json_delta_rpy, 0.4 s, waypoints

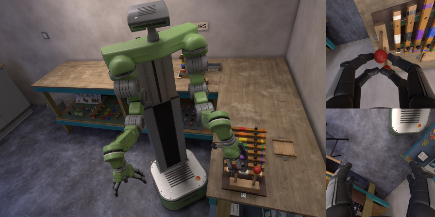R 387 -362 101, 0 0 -100, 0 100 0, 126, tips 18 -74 147, 18 74 147, -18 74 147, -18 -74 147. L 592 117 186, 33 24 -91, -60 80 0, 26, tips 19 21 146, 18 -21 146, -18 -9 142, -18 6 142. Base. Camera 963 -277 955, -75 21 -62, 38 91 -15

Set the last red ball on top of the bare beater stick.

{"right": {"position": {"x": 0.1, "y": -0.1, "z": 0.0}}, "left": {"position": {"x": 0.0, "y": -0.3, "z": -3.7}, "grip": 0.09, "thumb": {"thumb_x": 0.0, "thumb_y": -3.5, "thumb_z": -1.0}, "index": {"index_x": 0.0, "index_y": 4.0, "index_z": -1.0}, "middle": {"middle_x": 0.0, "middle_y": -0.3, "middle_z": 0.1}, "ring": {"ring_x": 0.0, "ring_y": -0.4, "ring_z": -0.1}}, "base": {"forward": 0.0, "left": 0.1, "turn_left": 0.0}}
